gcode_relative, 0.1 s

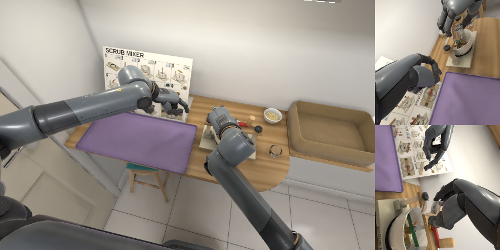R 551 -23 179, 54 -21 -81, 72 62 32, 38, tips 17 18 124, 26 72 124, 6 73 125, -13 42 57. L 561 167 170, -2 0 -100, -68 73 1, 0, tips 35 -78 94, 29 -110 120, 6 -41 65, -13 -37 59. Base. Head 11 53. Camera 123 16 710, 59 12 -80, 20 -98 0

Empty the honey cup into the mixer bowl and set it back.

T1 G91 G1 X6.8 Y-15.4 Z14.0 A-1.4 B-0.2 C2.2 S24.0
